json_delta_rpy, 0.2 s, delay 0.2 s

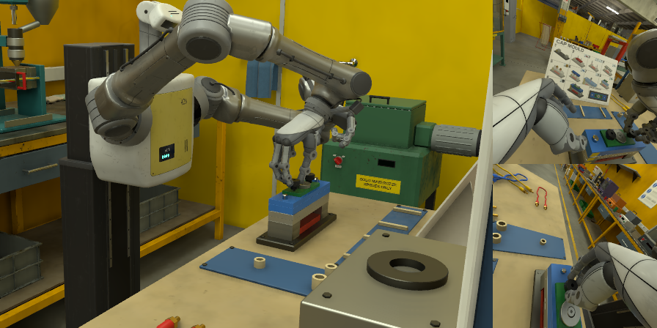R 545 -189 134, 1 0 -100, -61 -79 0, 17, tips 16 34 134, 26 68 135, 6 66 135, -11 46 60. L 561 19 180, -1 -81 -58, -100 2 0, 30, tips 13 -18 134, 16 -83 135, 7 -47 80, -11 -43 71. Base. Camera 963 -1408 484, -39 89 -24, 91 41 3

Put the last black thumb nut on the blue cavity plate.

{"right": {"position": {"x": 0.1, "y": -0.4, "z": -0.1}, "rotation": {"roll": 0.3, "pitch": -0.1, "yaw": -23.4}, "grip": 0.02}}
